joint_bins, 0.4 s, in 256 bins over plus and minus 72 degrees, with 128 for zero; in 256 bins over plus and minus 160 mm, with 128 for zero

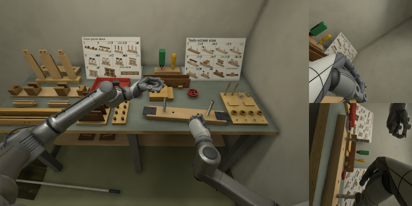R joints 18 31 -59 106 -48 -60 26, 604 -133 923, 76 -48 -45, 62 74 26, 9, tips 17 33 123, 18 69 124, 6 47 80, -11 43 71. L joints 29 44 -31 103 124 -22 24, 641 72 1085, -15 -99 8, -99 15 -1, 0, tips 19 -46 122, 19 -60 124, 7 -48 70, -11 -45 63. Torso joints 811. Base. Head 11 46. Camera 134 16 1511, 68 13 -72, 18 -98 0

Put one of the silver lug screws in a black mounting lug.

128 128 128 128 128 128 128 20 128 128 128 128 128 128 128 128 128 128 128 128 126 120 134 127 136 129 125 0 128 129 129 127 127 129 128 128 129 128 128 129 127 128 128 128 128 128
